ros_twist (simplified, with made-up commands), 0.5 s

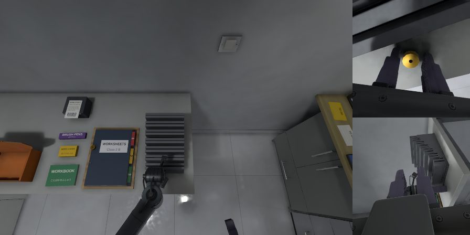R 108 -211 151, 97 25 -3, 0 -10 -99, 20. L 278 87 10, 0 0 -100, -50 -87 0, 36. Base. Head 0 66. Camera 220 0 922, 41 0 -91, 0 -100 0

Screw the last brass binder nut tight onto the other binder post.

right_twist: {linear: {x: 0.000, y: 0.000, z: 0.000}, angular: {x: 0.00, y: 0.00, z: 0.00}}
right_gripper: {position: 0.020}
left_twist: {linear: {x: 0.000, y: 0.000, z: 0.000}, angular: {x: 0.00, y: 0.00, z: 0.00}}
left_gripper: {position: 0.000}
cmd_vel: {linear: {x: 0.000, y: 0.000}, angular: {z: 0.000}}
head: {pan: 0.00, tilt: 0.00}
